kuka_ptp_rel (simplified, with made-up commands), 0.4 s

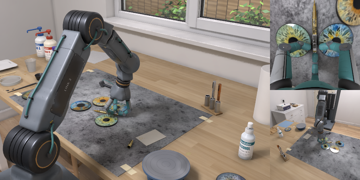R joints -15 37 98 4 57 -10, 528 188 11, -11 23 -97, 99 -6 -13, 26, tips 0 -21 133, 18 10 133, -18 11 133. Torso joints 379. Camera -216 -711 665, 63 65 -42, 72 -70 -1

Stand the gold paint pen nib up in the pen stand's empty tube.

PTP_REL {A1 -1.98, A2 -0.40, A3 0.58, A4 0.55, A5 -0.77, A6 1.89}
GRIP(25.9)
